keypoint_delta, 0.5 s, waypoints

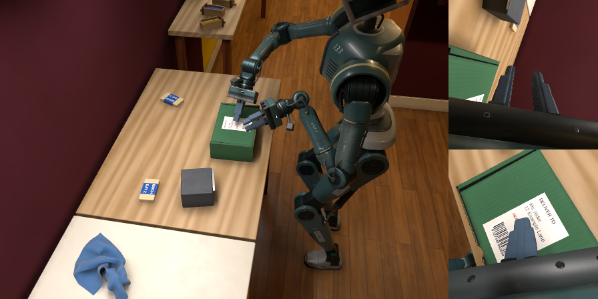R 26 1040 1246, -27 77 -58, -91 -1 42, 0. L 61 965 1118, -91 31 -27, -30 -95 -8, 26. Base. Camera 1147, -2 70 72, 100 2 0

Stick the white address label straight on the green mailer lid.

R534512494503501499495501503 L500500500501500500501500500 B500500500
